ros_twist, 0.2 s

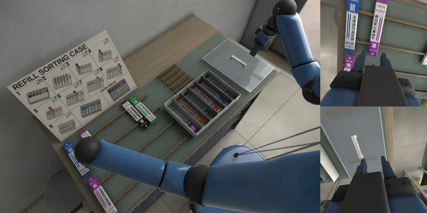R 376 -402 108, 10 -2 -99, -15 -99 0, 44. L 584 407 74, 27 -4 -96, -13 -99 0, 44. Base. Camera 246 394 830, 35 -34 -87, -76 -65 -5

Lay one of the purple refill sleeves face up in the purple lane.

right_twist: {linear: {x: 0.000, y: 0.000, z: 0.000}, angular: {x: 0.00, y: 0.00, z: 0.00}}
right_gripper: {position: 0.044}
left_twist: {linear: {x: -0.002, y: 0.001, z: -0.018}, angular: {x: 0.00, y: 0.00, z: 0.00}}
left_gripper: {position: 0.044}
cmd_vel: {linear: {x: 0.000, y: 0.000}, angular: {z: 0.00}}
